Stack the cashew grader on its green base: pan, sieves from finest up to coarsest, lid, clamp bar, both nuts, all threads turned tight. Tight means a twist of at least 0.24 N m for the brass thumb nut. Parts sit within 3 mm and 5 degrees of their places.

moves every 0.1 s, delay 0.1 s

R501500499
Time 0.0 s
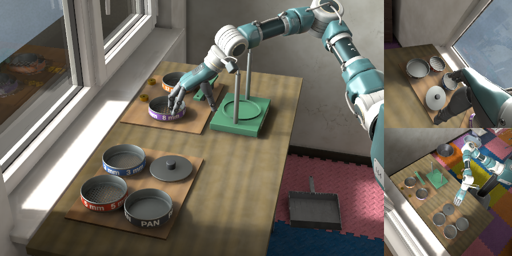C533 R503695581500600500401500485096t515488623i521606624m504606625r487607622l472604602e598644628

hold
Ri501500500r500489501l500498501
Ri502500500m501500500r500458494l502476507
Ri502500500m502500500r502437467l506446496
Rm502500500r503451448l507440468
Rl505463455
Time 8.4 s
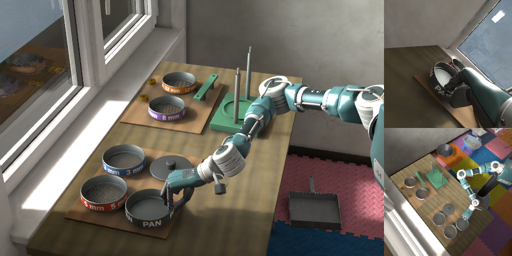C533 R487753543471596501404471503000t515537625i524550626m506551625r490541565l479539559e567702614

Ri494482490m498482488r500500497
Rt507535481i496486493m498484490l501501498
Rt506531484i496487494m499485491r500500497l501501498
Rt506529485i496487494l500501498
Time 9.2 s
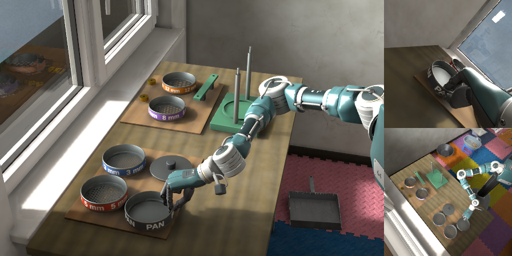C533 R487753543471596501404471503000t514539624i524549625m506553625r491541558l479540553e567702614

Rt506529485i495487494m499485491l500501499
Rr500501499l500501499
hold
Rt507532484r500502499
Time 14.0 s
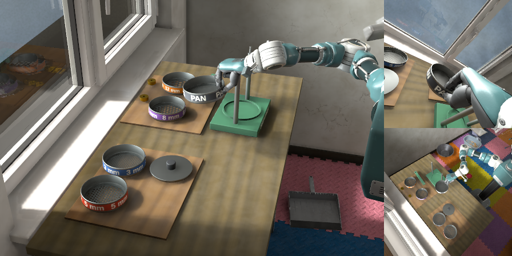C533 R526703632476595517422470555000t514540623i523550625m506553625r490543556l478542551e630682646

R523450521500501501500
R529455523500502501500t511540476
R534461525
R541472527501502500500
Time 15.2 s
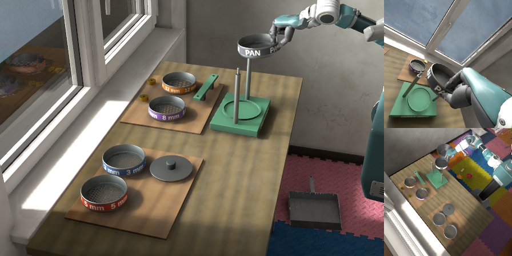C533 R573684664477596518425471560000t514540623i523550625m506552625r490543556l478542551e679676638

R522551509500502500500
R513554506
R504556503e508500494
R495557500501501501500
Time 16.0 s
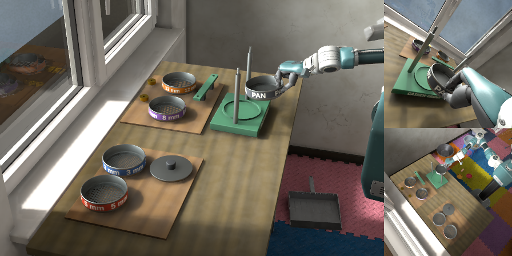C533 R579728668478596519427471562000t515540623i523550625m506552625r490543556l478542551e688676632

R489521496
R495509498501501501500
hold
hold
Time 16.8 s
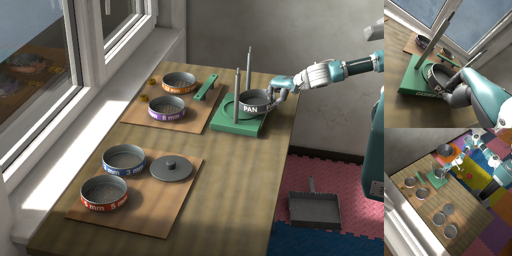C533 R573739667478596520428471563000t515540623i523550626m506552625r490543556l478542551e681677637

R474504505501500503500
R476506505501500503500
R483508503
R492509501501500502500t512540475i495481491m498478484
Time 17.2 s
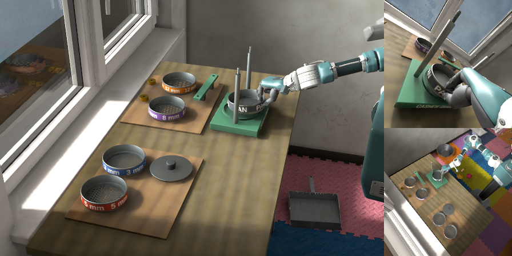C533 R563741669475595519429469563000t515540623i523550626m506552625r490543556l478542551e673679641

R497510500
R501510499
R501508498
R502504499
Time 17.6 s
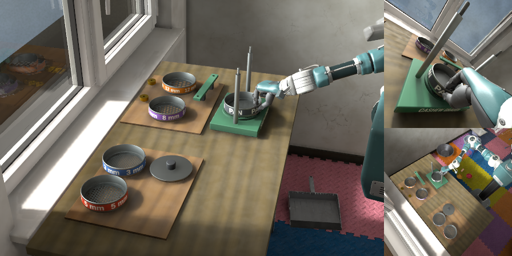C533 R561745670474595519430468563000t515540623i523551626m506552624r490543556l478542551e670680642

R502503499
hold
hold
R501498498501500501500
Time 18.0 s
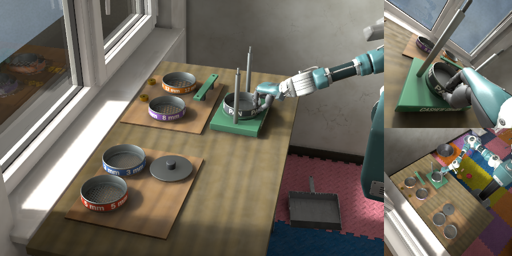C533 R561746670474594520430467563000t516540623i523551626m506552625r490543556l478542551e669680642

hold
hold
hold
R501499499
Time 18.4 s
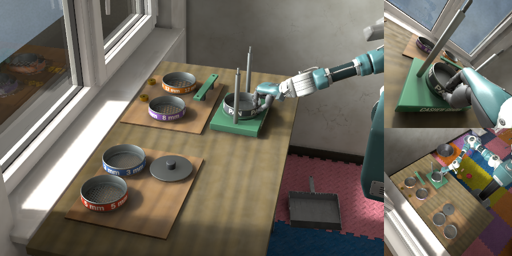C533 R561746670473594520430467563000t516540623i523551626m506552624r490543556l478542551e669681642

hold
hold
Rt510540476m498479486
Rt510539477i495482491
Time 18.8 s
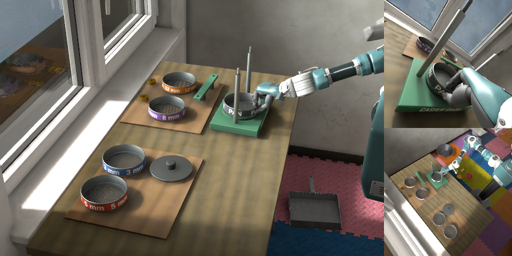C533 R561746670473594520430467563000t516540623i523551626m506552624r490543556l478542551e669681642

R501500498500500500500t505520492i498491496m499490494
R502500498t500499500i499500500m500499500
Ri499501500m500501500
Rt500499500i499501500m500501500
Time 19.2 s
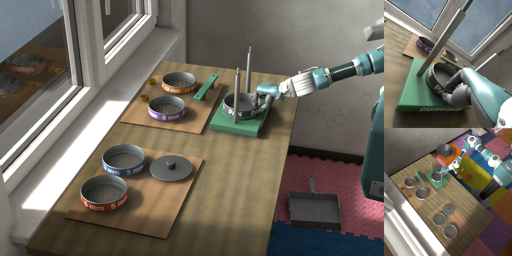C533 R561746670473594520429467563000t515538624i524552626m506554626r490543556l478542551e669681642

Rt500498500i500501500m500501499
R501500499t500497500i500503500m500502499
R501499499t500491500i500514500m500509499r500499502l500499501
Rt500487500i500517500m500516499r500498506l501498505
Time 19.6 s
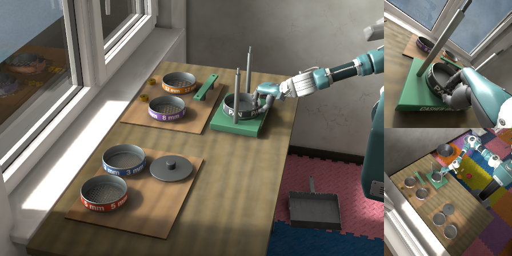C533 R561746670473594520430467563005t515536624i523555626m506557625r490543556l478542551e669680642

R500495499t500491500i500512499m500511500r500498504l500498504
R500490499500501499500i500504499r500497504l501498506
R500481497m500500501r500498504
R500473495l501500504
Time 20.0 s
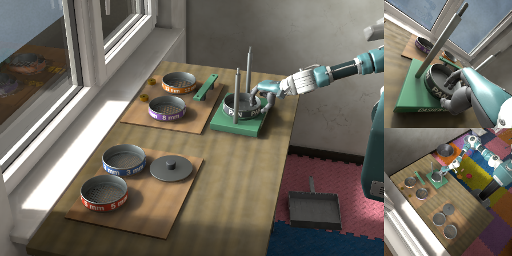C533 R561743670474595520430467563029t515525624i523569625m506569625r490540562l479539557e670680642

R500468487l500500502
R499470474r500500502
R494476461r500501501
R487482453r500501501
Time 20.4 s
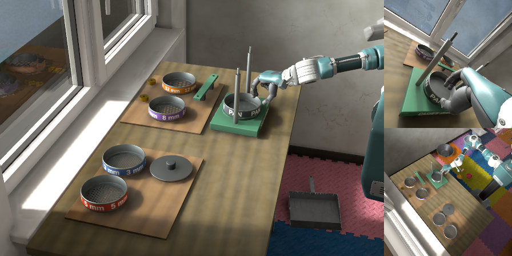C533 R561731663474594520430467563029t515525624i523569625m506569625r490539565l479539559e673679641

R479489450499499499500r500501501
R473495452
R466499455500500499500
R461502459e443506512
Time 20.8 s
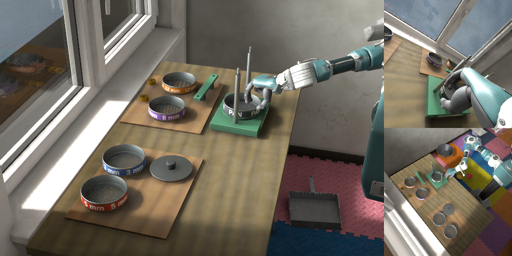C533 R552727643475595519429468563029t515525624i523569625m506569625r490540566l479539560e664680644

R457505463e438504508
R455506468e438506503
R453508471
R452509473500500499500
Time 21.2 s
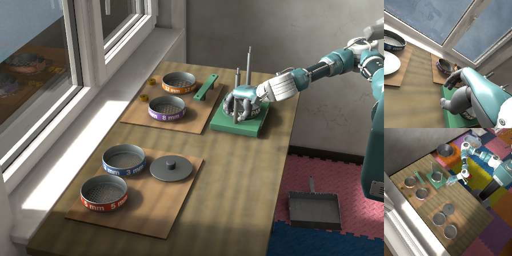C533 R534728629475595520429469563029t515525624i523569625m506569625r490540566l479539560e638683647

R451509474
R451509475
R451510477e449506483
R450510478500500500500e451504480
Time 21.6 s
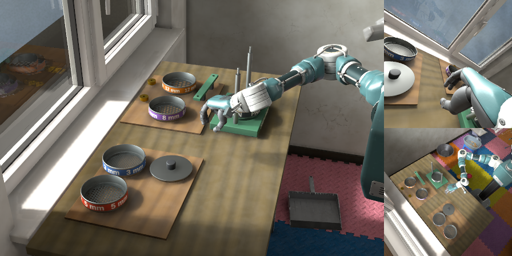C533 R514732618477595520429470563029t515525624i523569625m506569625r490540566l479539560e614687642

R450509478e452505476
R450509477e453507472
R451509477e456506470
R451509477500500500500
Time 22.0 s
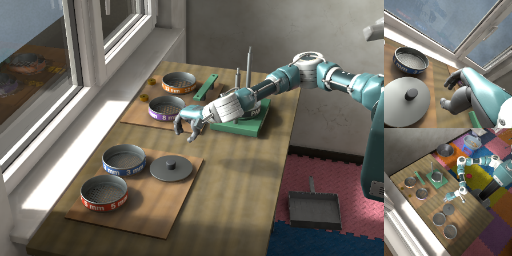C533 R493736609477595519429470564029t515525624i523569625m506569625r490540566l479539560e594689632

R451508475
R452507474
R454506473
R458505473501500500500e467501454
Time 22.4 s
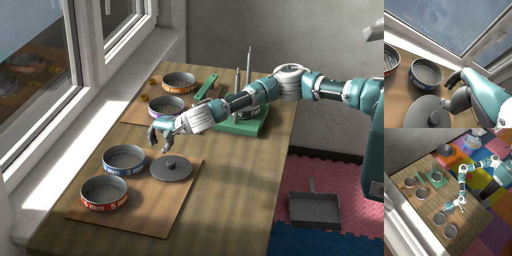C533 R473739599478596519429471564029t515525624i523569625m506569625r490540566l479539560e576692616

R466503476e473500458
R477501483e483499470
R489501492
R496500497
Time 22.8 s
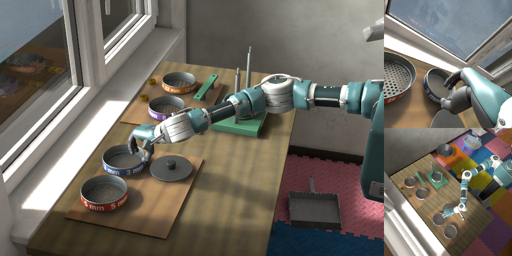C533 R460741590479596520428471564029t515525624i523569625m506569625r490540566l479539560e565692599

R500500499
hold
hold
hold
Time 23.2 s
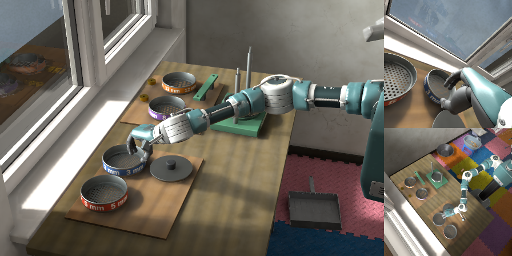C533 R460741590478596520429471564029t515525624i523569625m506569625r490540566l479539560e565692598

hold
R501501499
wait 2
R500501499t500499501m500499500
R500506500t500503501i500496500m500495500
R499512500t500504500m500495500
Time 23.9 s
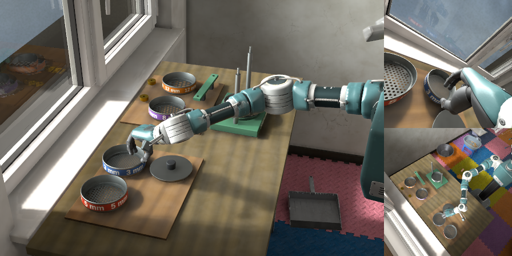C533 R460741590478596520429471564029t515525624i523569625m506569625r490540566l479539560e565693598

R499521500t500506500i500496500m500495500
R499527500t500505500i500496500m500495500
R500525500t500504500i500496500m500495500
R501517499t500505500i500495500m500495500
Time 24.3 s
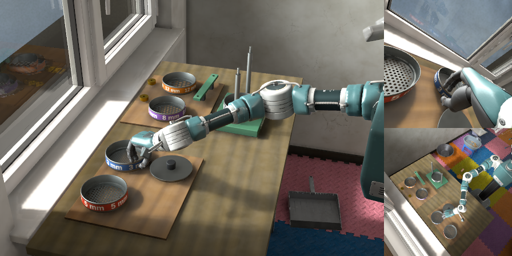C533 R459749590478596520429471564018t515530625i523564625m506562625r490540566l479539560e565697596

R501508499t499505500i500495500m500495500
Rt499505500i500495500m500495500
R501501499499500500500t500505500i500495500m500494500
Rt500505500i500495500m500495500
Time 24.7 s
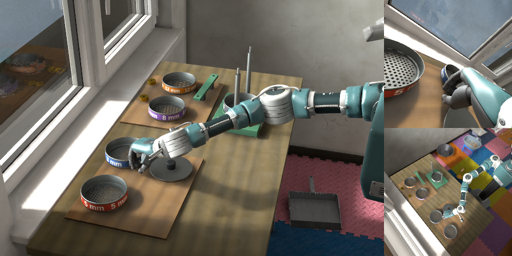C533 R459753590478596520429471563006t515536625i523558625m506556626r490540566l479539560e565699595

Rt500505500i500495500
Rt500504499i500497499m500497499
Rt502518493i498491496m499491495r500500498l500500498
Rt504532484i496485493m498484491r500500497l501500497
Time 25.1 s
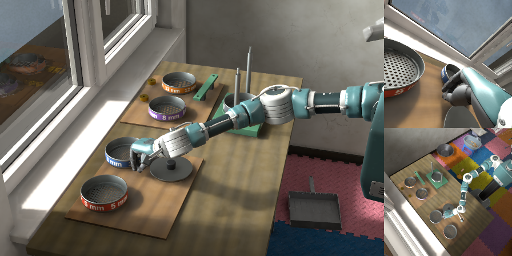C533 R459753590478596519428471564000t515541625i523552625m507551626r490540566l479539560e565699595

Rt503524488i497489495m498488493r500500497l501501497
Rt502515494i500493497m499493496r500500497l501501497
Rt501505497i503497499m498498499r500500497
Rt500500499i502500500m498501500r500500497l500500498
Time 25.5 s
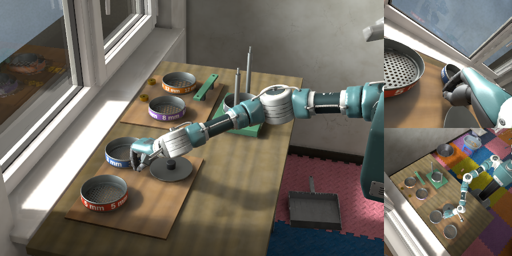C533 R459753590478596519428471564000t516544624i522551625m508549624r490540562l479540556e565699595

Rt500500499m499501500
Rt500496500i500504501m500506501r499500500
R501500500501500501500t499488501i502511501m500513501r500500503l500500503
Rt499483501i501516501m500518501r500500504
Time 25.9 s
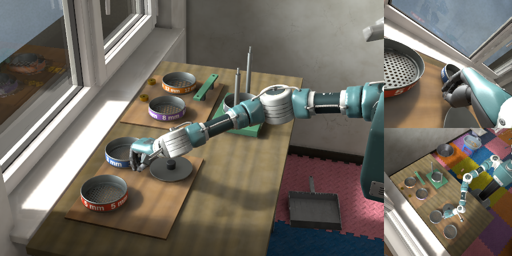C533 R459753590478596519429471564000t516542623i524553625m505551625r490540560l479540554e565699595

R501499499t500486501i500513500
R500494499t500492500r500500502l500500502
R500487499m501502500r500500502
R501480499t500499500i499500499r500500502l500500502e499487505
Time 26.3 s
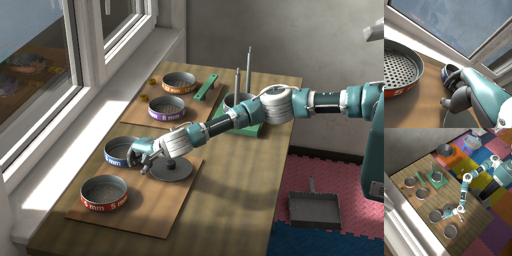C533 R459752590477595520429470564028t515525624i525569626m505569626r490540564l479540557e565699595

R501475499499500499500
R500476500
R500483500500500500500t500501500
R501491499
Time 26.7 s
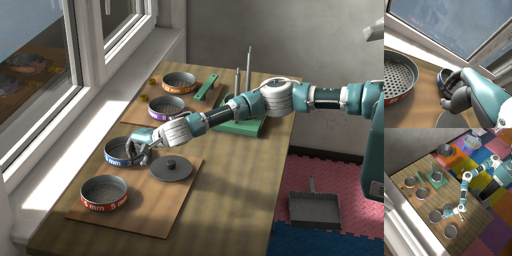C533 R459743590478596519428471564029t515524624i524568625m506569626r490540566l478540559e565694597

hold
hold
hold
R500501505
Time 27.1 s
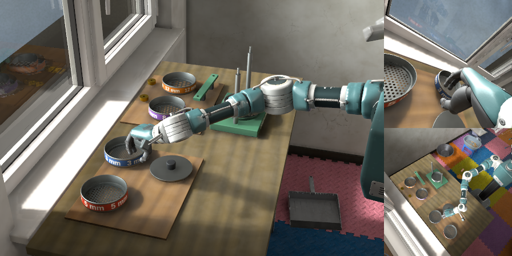C533 R459741590478596519429471564029t515525624i524568625m506569626r490540566l478540559e565693598

R500501511
R501501521
R501500526
R501500525
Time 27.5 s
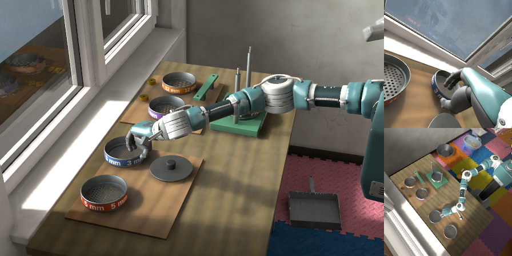C533 R459741597478596519429471564029t515525624i524568625m506569626r490540566l478540559e565693600

R500500517
R500500507501500500500
R501500502
hold
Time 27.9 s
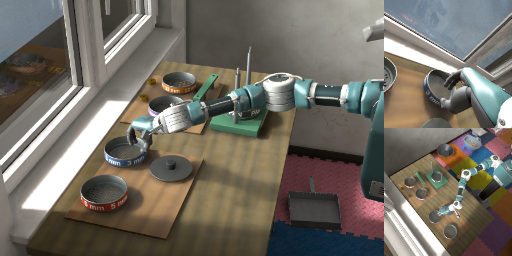C533 R459741603478596519429471564029t515525624i524568625m506569626r490540566l478540559e567693602

hold
R500506499t500504500i500497500m500494499
R500512498499500500500
R501522498t500504501i500497501m500494500e500507496
R501527499t500504500i500497500m500495500
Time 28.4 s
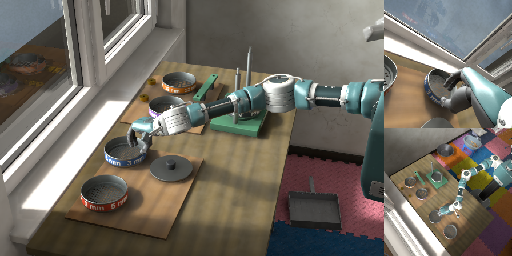C533 R459743603478596519428471564022t515528624i524566625m506564625r490540566l478540559e567694602

R501524499t500504500i500496500m500495500
R501517499t500505500i500495500m500495500
R501508499t500504500i500496500m500495500
R501503499t500505500i500495500m500495500
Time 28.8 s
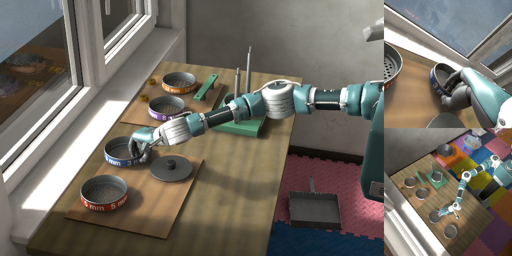C533 R459752603478596519429471564013t515533625i524562625m506558625r490540566l478540559e567698600

Rt500505500i500495500m500495500
Rt499505500i500495500m500495500
Rt499505500i500495500
Rt500500499i500495500m500500499
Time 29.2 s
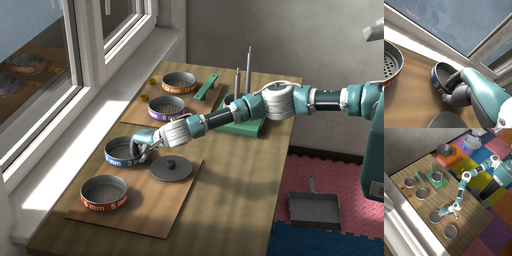C533 R459753603478596519429471564002t515538625i524556625m507553626r490540566l478540559e567698600

Rt501510497i499497499m499494497
Rt503526489i497490495m498487493r500500498l501500498
Rt505540478i496483491m498480488r500500497
Rt506541475i496480489m499478486r500500497l501500497
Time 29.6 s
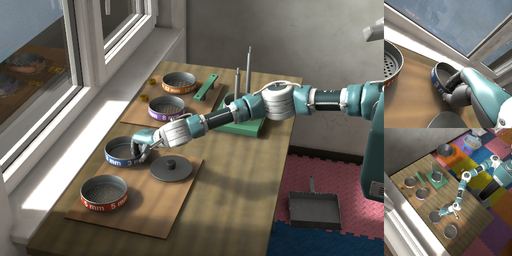C533 R459753603478596519429471564000t515540624i523553625m505552626r490540566l479540559e567698600

Ri498478489r500500497
Rt504538477i500476488m499481488r500500497l500500498
R500499499i498476488r500500497l500500498
R500492499t501538477i496477488r500500497l500500498
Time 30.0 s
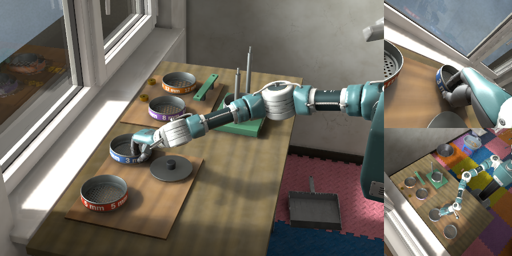C533 R459753603478596519429471564000t518542624i522555626m506550625r490540562l479540556e567698600

R501483500
R504468505i496478488m498481487r500501497l500501498
R508457510
R512450517e512474526
